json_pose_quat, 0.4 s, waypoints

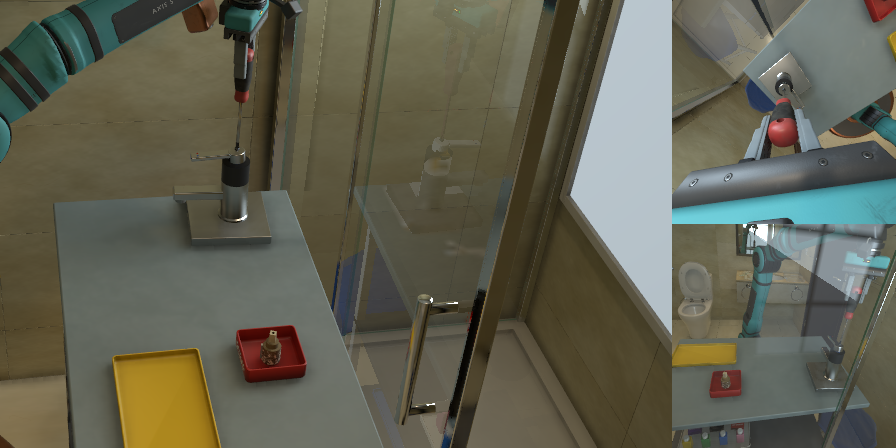R 606 420 1189, 0 0 -100, -24 -97 0, 31. Base. Camera 644 -1308 2104, 7 81 -58, 99 -2 11
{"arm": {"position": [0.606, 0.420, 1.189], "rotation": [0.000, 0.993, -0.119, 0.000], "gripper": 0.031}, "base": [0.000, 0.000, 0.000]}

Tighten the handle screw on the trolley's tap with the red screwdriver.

{"arm": {"position": [0.605, 0.419, 1.186], "rotation": [0.003, 0.821, -0.570, 0.002], "gripper": 0.021}}
